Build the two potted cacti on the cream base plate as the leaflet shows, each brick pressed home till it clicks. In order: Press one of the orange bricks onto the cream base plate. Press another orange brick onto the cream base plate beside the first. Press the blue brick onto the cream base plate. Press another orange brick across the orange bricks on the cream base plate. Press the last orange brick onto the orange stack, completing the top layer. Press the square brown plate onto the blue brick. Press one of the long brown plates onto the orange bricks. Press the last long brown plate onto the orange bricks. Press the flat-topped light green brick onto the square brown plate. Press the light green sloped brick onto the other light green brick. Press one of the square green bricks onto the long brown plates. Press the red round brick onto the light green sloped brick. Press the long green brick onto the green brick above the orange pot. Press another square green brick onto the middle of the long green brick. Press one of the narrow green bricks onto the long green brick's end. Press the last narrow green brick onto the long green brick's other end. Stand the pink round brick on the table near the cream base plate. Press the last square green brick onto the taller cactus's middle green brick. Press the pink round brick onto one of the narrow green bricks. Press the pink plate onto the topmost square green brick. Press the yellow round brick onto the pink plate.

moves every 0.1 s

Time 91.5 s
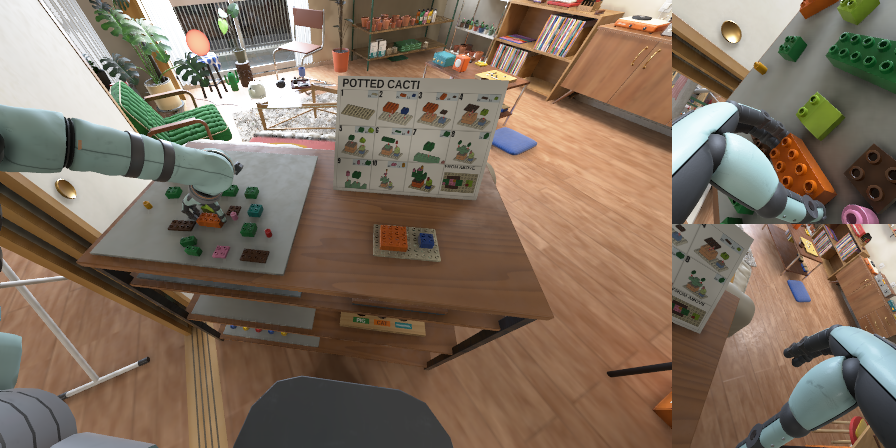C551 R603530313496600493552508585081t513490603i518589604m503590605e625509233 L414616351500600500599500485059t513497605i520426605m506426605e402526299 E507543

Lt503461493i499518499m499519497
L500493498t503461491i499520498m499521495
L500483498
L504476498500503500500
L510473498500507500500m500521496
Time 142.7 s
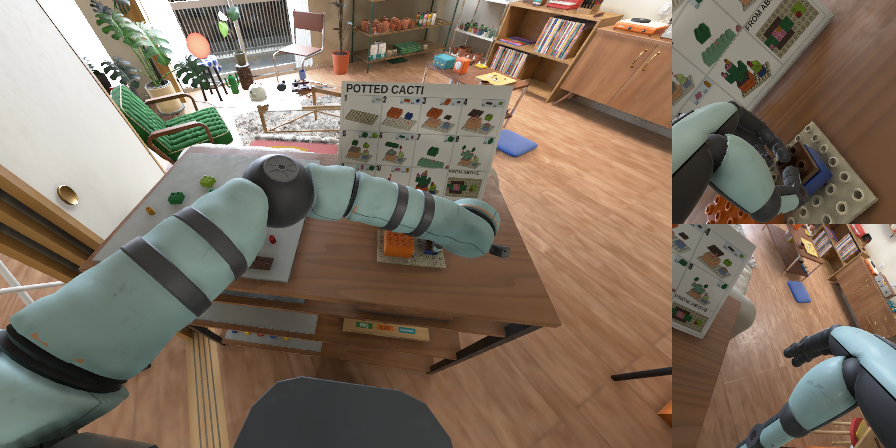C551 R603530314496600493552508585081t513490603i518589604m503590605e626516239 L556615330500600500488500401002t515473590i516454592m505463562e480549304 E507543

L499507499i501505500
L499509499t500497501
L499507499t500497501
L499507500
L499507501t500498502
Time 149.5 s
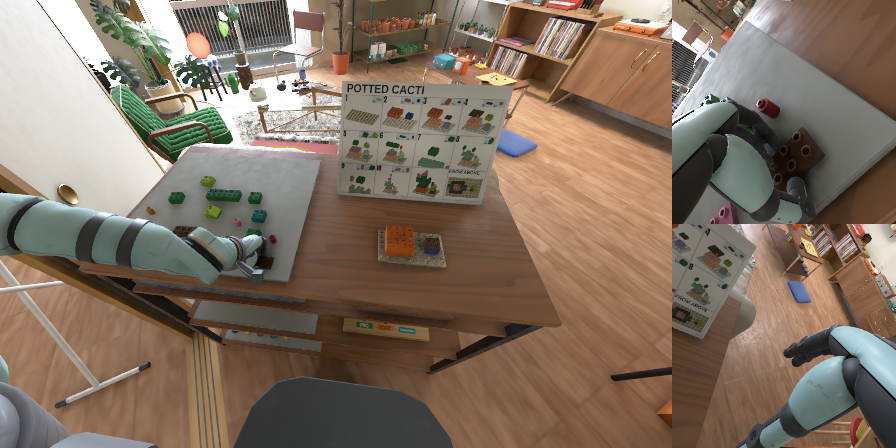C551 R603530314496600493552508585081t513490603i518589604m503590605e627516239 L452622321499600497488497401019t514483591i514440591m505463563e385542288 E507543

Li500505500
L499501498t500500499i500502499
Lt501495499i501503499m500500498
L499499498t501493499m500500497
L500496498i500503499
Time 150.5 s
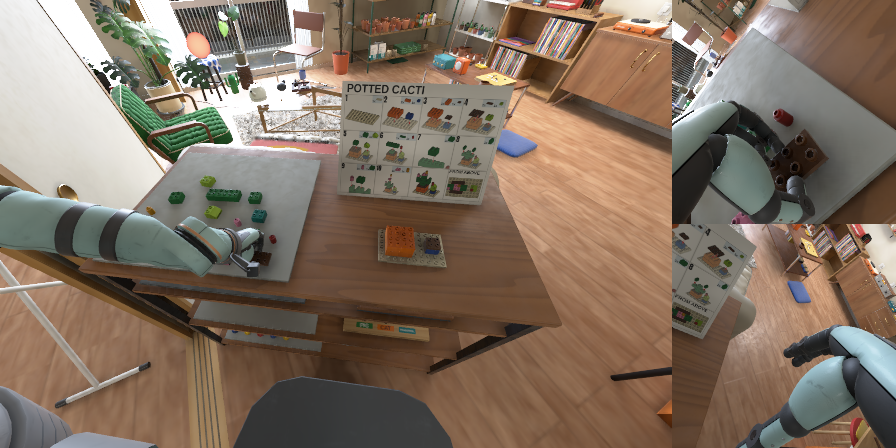C551 R603530314496600493552508585081t513490603i518589604m503590605e627516239 L453614321500600496487496401017t514482591i514442592m505463557e384537285 E507543

L516469501499499499500
L528470502498500499500m500500498
L540479503498500499500
L548488504499500498500e541494536
L550494504499500498500t499497498m500499498
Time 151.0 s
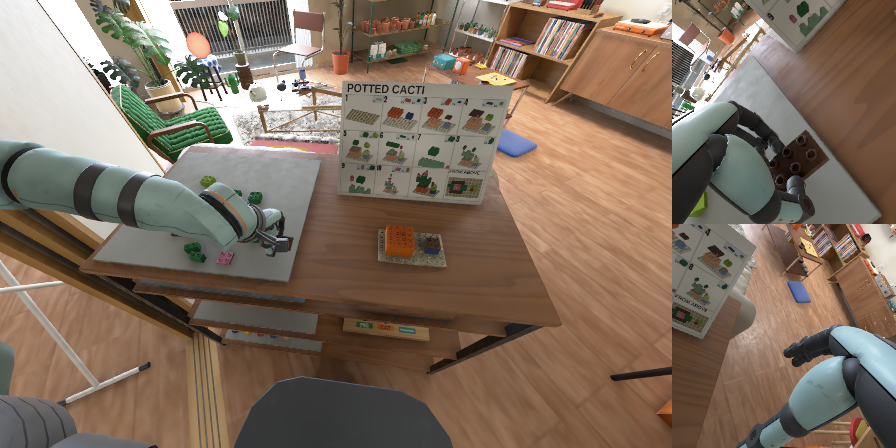C551 R603529314496600493552508585081t513490603i518589604m503590605e627516239 L470602322502600494488494401016t514482591i514442592m505463554e396530296 E507543

L551496504499500498500
L551497504499500498500
L550498503499500498500
L550497503499500498500
L550497504499500498500
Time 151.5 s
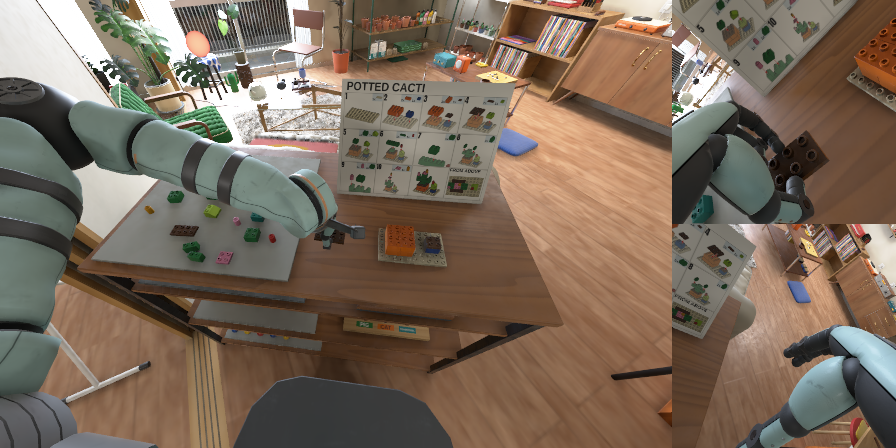C551 R603529313496600493552508585081t513490603i518589604m503590605e627515238 L499600324505599491488492401017t514482591i514442592m505462553e423530310 E507543

L550498504499500498500
L549498504499500497500
L548499504
L546501504500500497500
L539505504
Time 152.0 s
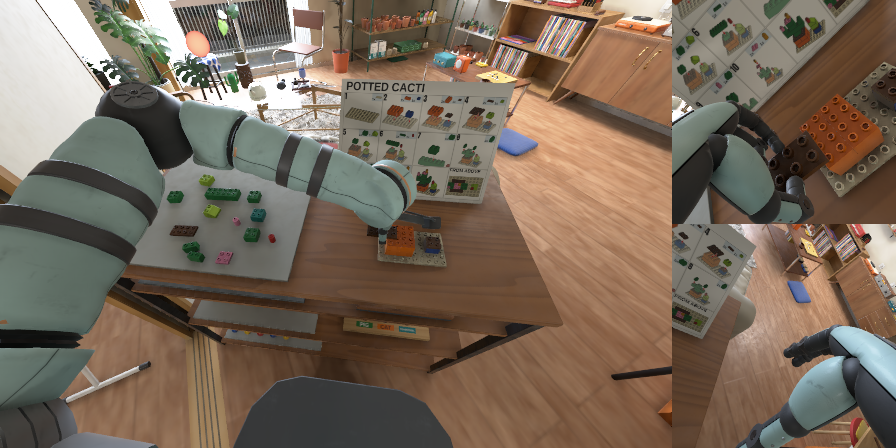C551 R603529313496600493552508585081t513490603i518589604m503590605e626515238 L526601327507599488488489401017t514482591i514442592m505462553e448533313 E507543

L531509503500500498500
L520513502499500498500
L509516501
L502512501
L499506500
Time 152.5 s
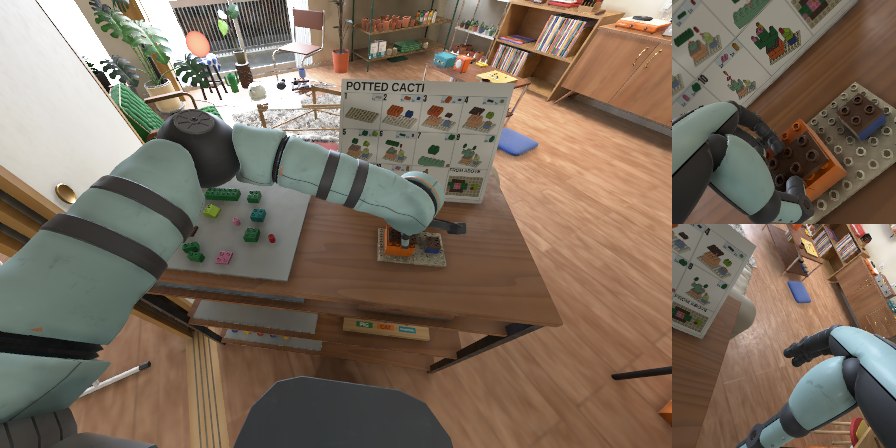C551 R603529313496600493552508585081t513490603i518589604m503590605e626515238 L537608328509599487488488401017t514482591i514442592m505462553e457540312 E507543

L498503499501500499500
L499501499
L499500499
L499500499
hold
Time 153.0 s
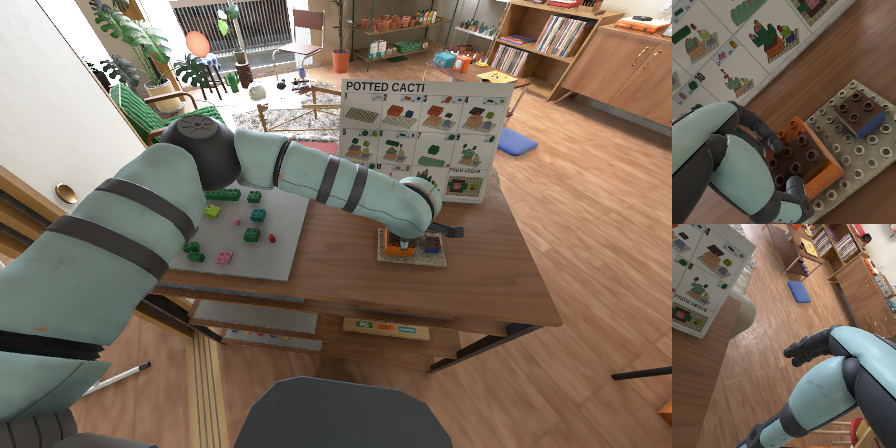C551 R603529313496600493552508585081t513490603i518589604m503590605e626515238 L537609328510599488488489401017t514482591i514442592m505462553e457541312 E507543

hold
hold
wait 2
L497498499
hold
hold
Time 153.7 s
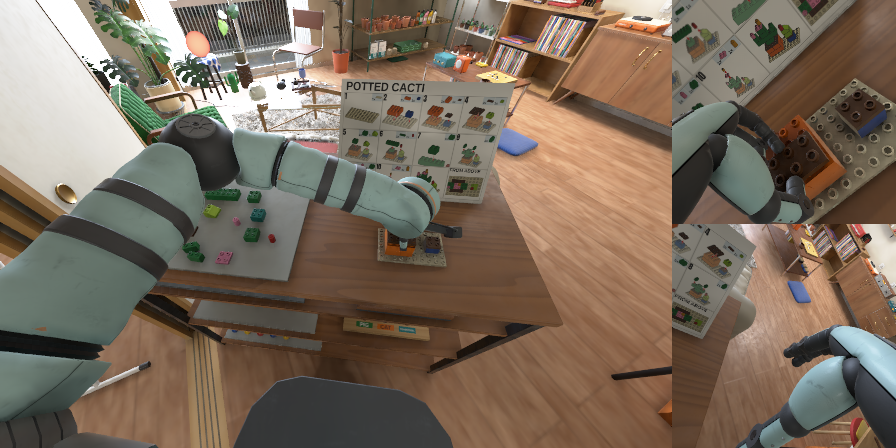C551 R603529313496600493552508585081t513490603i518589604m503590605e626515238 L536609328510599488488489401017t514482591i514442592m505462553e457541312 E507543

hold
L500501500500499499500
L500503500500498498500
L500503499500499498500
L500502499
hold
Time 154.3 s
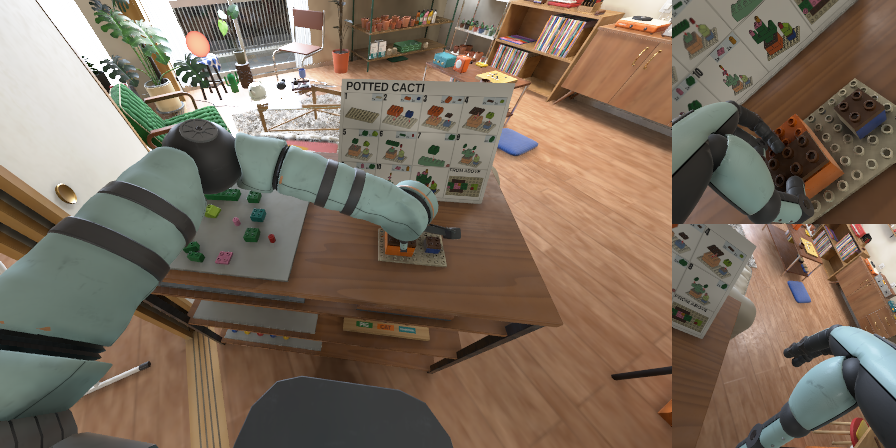C551 R603529313496600493552508585081t513490603i518589604m503590605e626515238 L537611328512598488489489401017t514482591i514442592m505462553e457543313 E507543

L498499500
hold
L497499499t498497498i501506497
L498499498
L499499497
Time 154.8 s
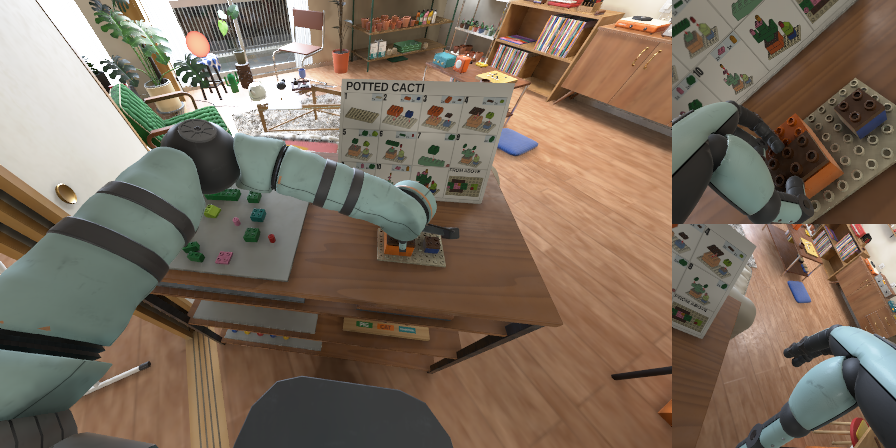C551 R603529313496600493552509585081t513490603i518589604m503590605e626515238 L536611328512598488489489401017t513481591i514442591m505462553e456543313 E507543

L500499498
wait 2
L499499500
hold
L499499499t500499499i501503499
Lt501500500i500501500
L499498498t500501500i500499500
L499497498t500502500i500498500
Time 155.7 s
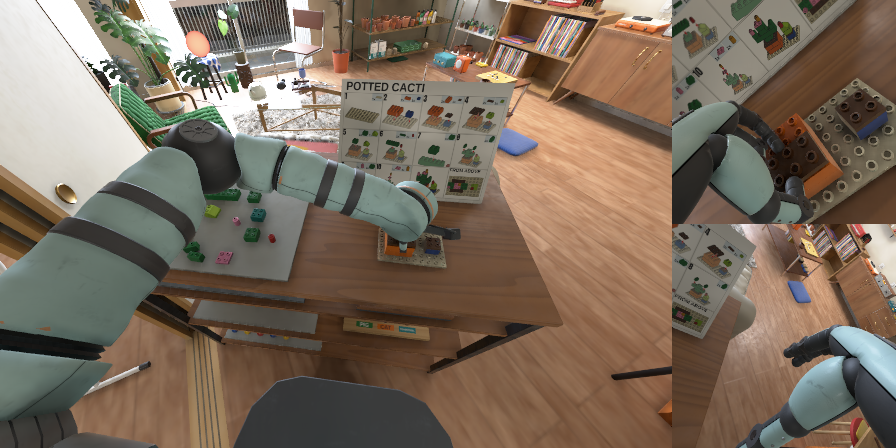C551 R603529313496600493552509585081t513490603i518589604m503590605e626515238 L537611328512598488489489401018t513482591i514441592m505462553e457543312 E507543

L499495499502501502500t499503500i499497500
L499494499505502505500t499504500i499497500
L498493498508502507500t500502500i499496500m500501504
L498492498509503507500m500502506
L499494498506503506500m500501507
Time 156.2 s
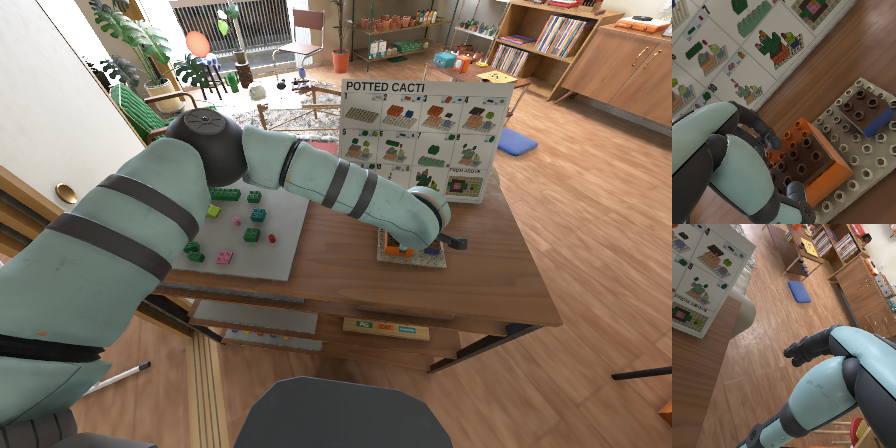C551 R603529313496600493552508585081t513490603i518589604m503590605e626515238 L536608328502600499485499401023t513485591i513436592m505464557e461539312 E507543

Lt501500500m500500505
L499498500501500501500m500500504
hold
hold
Lt501495500i501505500m500500501
hold
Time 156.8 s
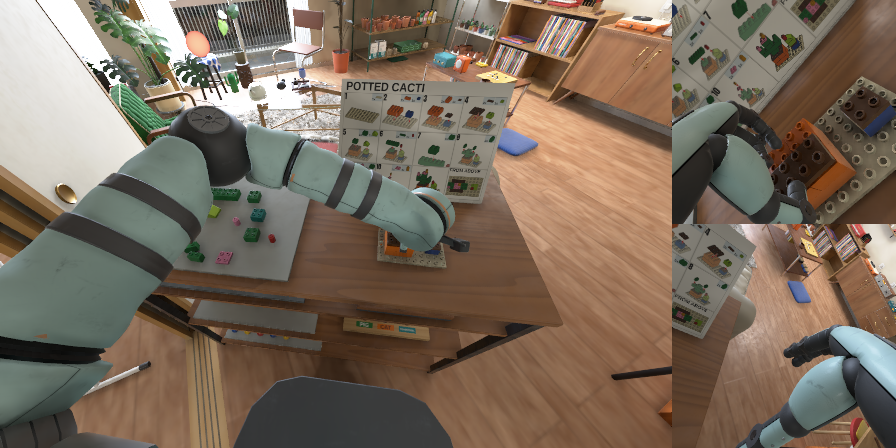C551 R603529313496600493552508585081t513490603i518589604m503590605e626515238 L536608328500600500485500401022t513485591i513437592m505464562e462538311 E507543

L498498499i501505500
L498499499t500497500i500505500
L498500499i500505500
Lt500498500i500505500
Lt501498500i501505500
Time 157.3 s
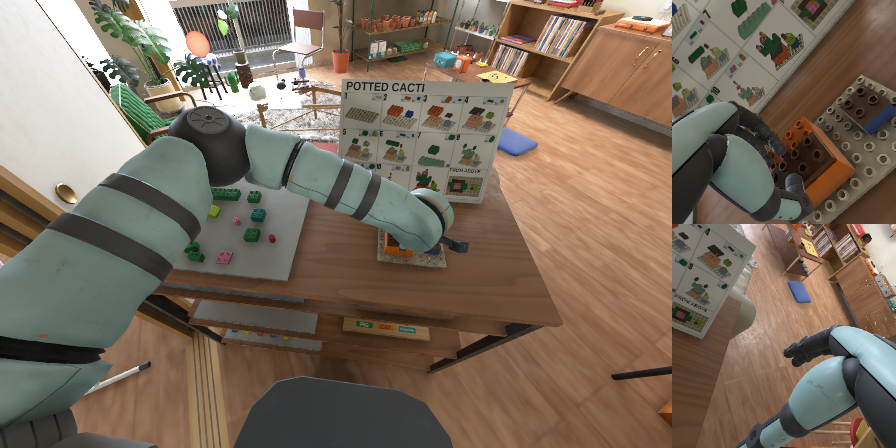C551 R603529313496600493552508585081t513490603i518589604m503590605e626515238 L536608328500600500485500401012t514479591i514445592m505464562e462538311 E507543

Lt501497500i501505500
Lt501496499i501505500
L498499499i500505500
Lt500496500i500505500
L498500499t500497500i501505500
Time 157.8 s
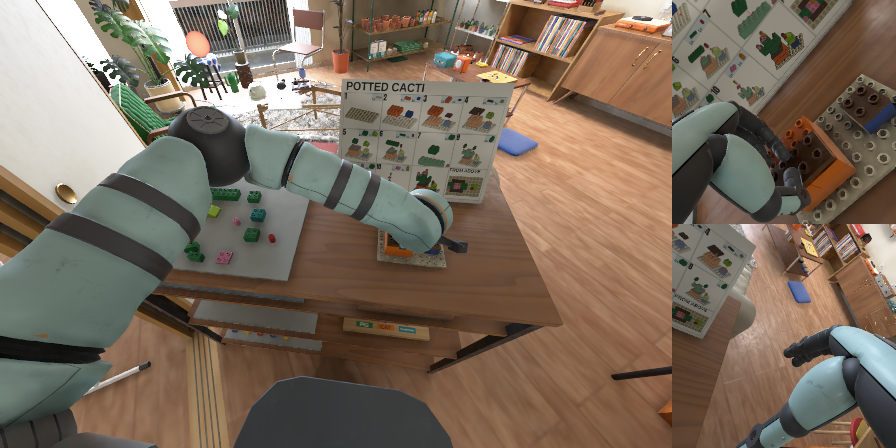C551 R603529313496600493552508585081t513490603i518589604m503590605e626515238 L535609328500600500485500401004t515475590i515452592m505464562e462538311 E507543

L499503499t500497500i501505500
L499506499t500497500i501504500
L499508498t500496500
L499511498i500502500
L499513498t500497501
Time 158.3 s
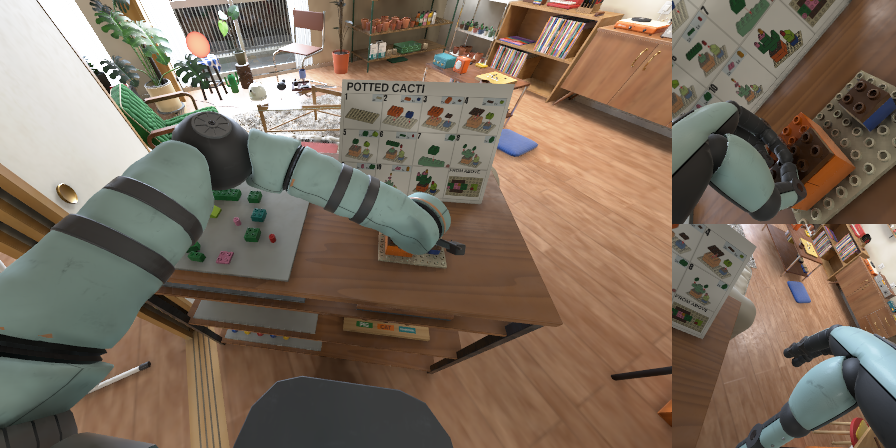C551 R603529314496600493552508585081t513490603i518589604m503590605e627516239 L536611329500600500485500401000t515469589i516456591m505464562e462540312 E507543

L499511499t500498501
Lt500499503
Lt500499503
L499502500
L499494500
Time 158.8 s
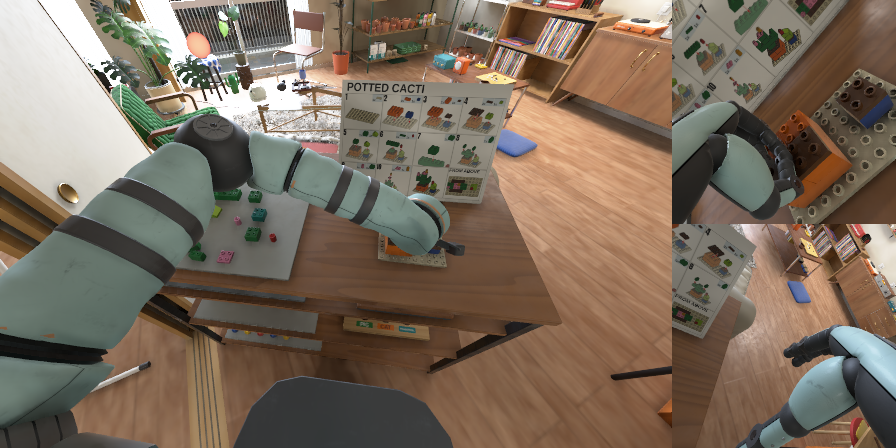C551 R603529314496600493552508585081t513490603i518589604m503590605e627516240 L536611329500600500485500401000t515467588i516457591m505464562e462541312 E507543

L500485501t500498502
L499479499t500496501
L498485497t500499500i500502499
Lt501497498i501506497m500500498
Lt501494496i501508495m500500497
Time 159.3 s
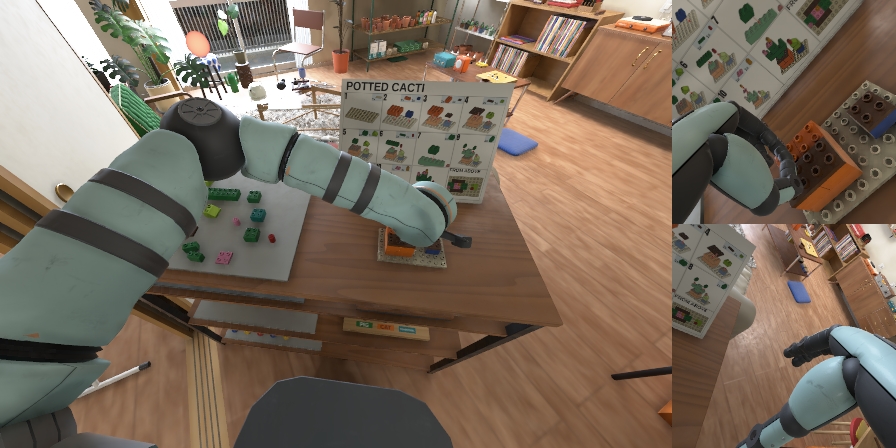C551 R603529313496600493552508585081t513490603i518589604m503590605e626515238 L535605328500600500485500401000t514466591i516457592m505464562e461536311 E507543

L499499500t501493495i502508494
Lt501493496m500500497
Lt501495498i499505497m500500497
L499493498t501498499i500502498m500500498
L499484498t500508501i499491500m500500501
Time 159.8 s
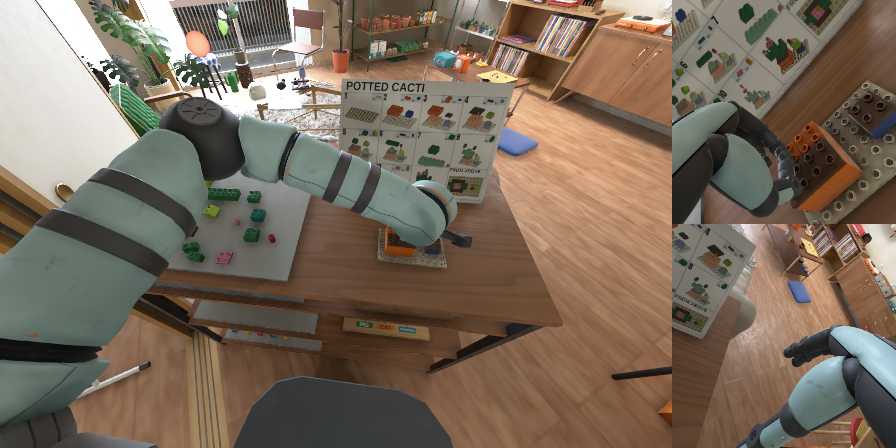C551 R603529313496600493552509585081t513490603i518589604m503590605e626515238 L535604328500600500485500401000t514466590i516458591m505464557e461536311 E507543

L492478500t499519502i497478501m500499503
L480478502t498520501i497476501m500499503
L466485503499499500500t499516501i498482500m500499503
L453495504t500509500m500500503
L446501506t501505499
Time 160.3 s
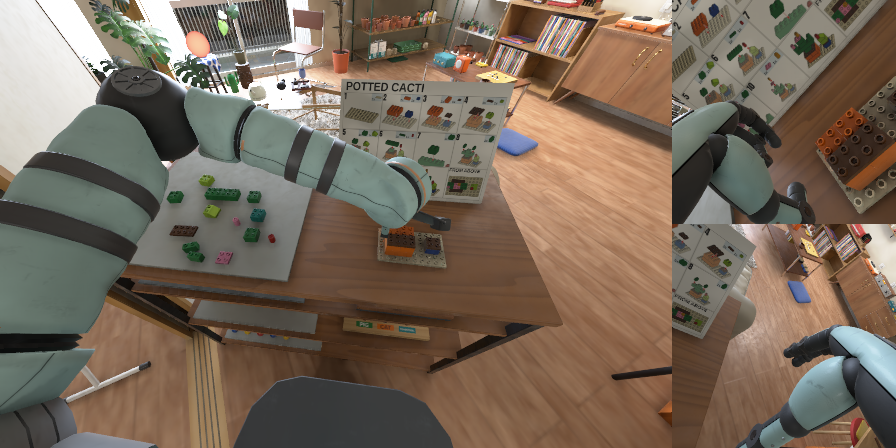C551 R603529313496600493552509585081t513490603i518589604m503590605e626515238 L522596329500600500486500401026t513487591i513433592m505463561e447529312 E507543

L444504506499499501500t500502499
L443504505t500500499
L443504505i500501500
L444504506499499500500e448500485
Re500499502 L444505506499498500500e450501481
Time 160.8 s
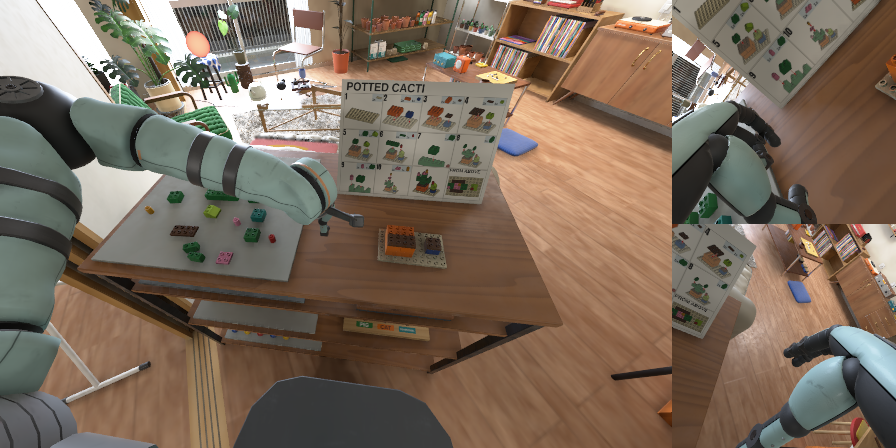C551 R603530314496600493552509585081t513490603i518589604m503590605e627516238 L492599333500600499487499401028t513488590i513433592m505463563e417530308 E507543

L443505505
L443505505
L444503506500499501500
L445504506499498501500
L445504506
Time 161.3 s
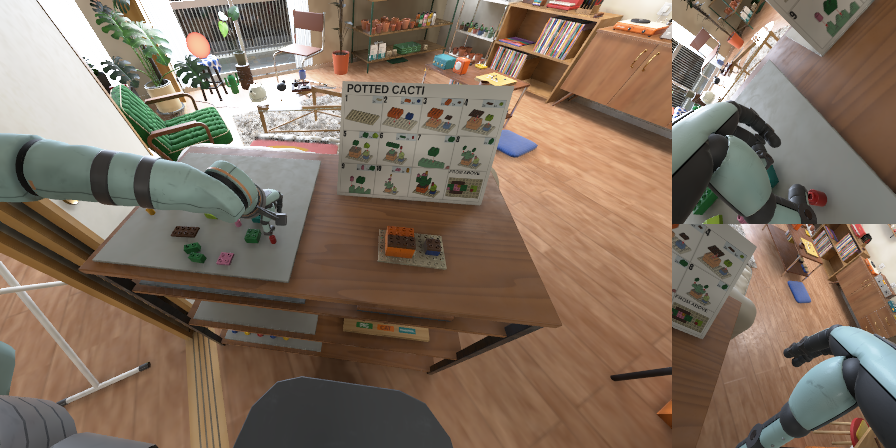C551 R603530314496600493552509585081t513490603i518589604m503590605e627516239 L461602337500600498489498401027t513488590i513433592m505463563e391532292 E507543

L444503506
L444503505500499500500
L445504505
L445504506499499500500
L445504506
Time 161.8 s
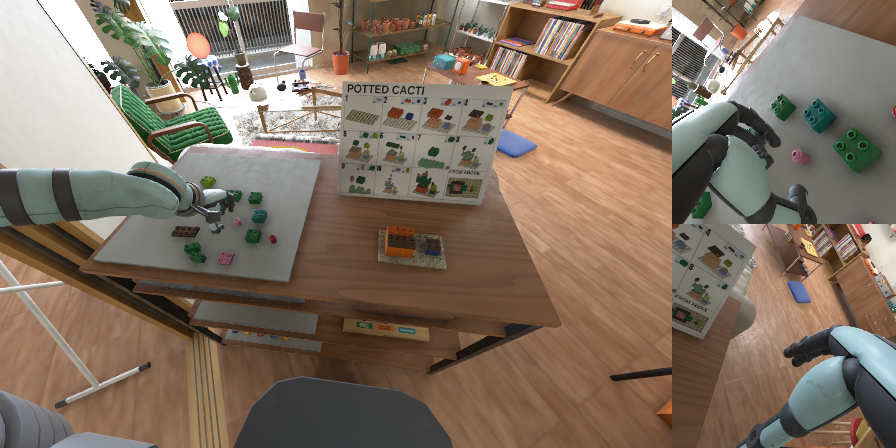C551 R603530314496600493552508585081t513490603i518589604m503590605e627516239 L430605341500600497491497400027t513488590i513433592m505463563e377531273 E507543

L446504506500499500500
L447503506
L451504505500499501500
L458507504
L470510502500499500500
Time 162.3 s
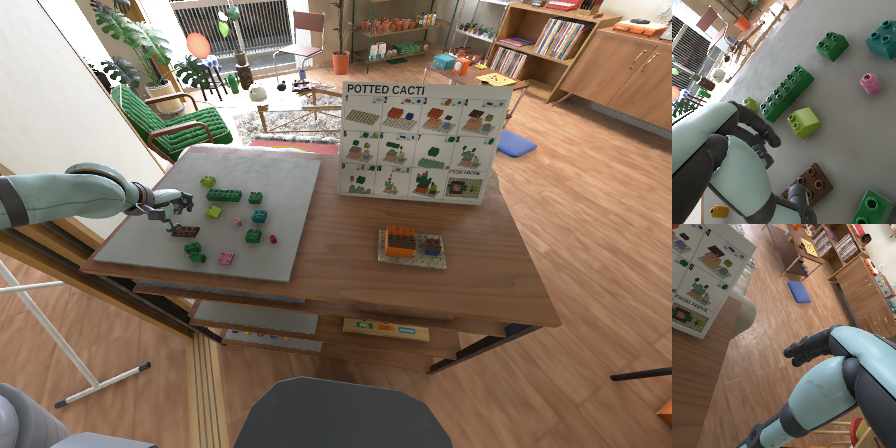C551 R603530314496600493552508585081t513490603i518589604m503590605e627516239 L402609344500600497492497400027t513488590i513433592m505463563e373530263 E507543

L482514501
L491512500
hold
L500499499
hold
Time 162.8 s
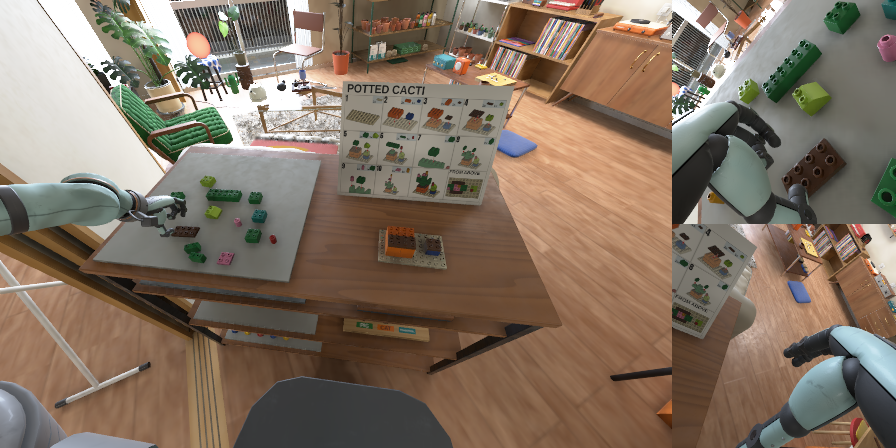C551 R603530314496600493552508585081t513490603i518589604m503590605e627516239 L397614344500600497493497400027t513488590i513433592m505463563e373531263 E507543

hold
hold
hold
L502499500
hold
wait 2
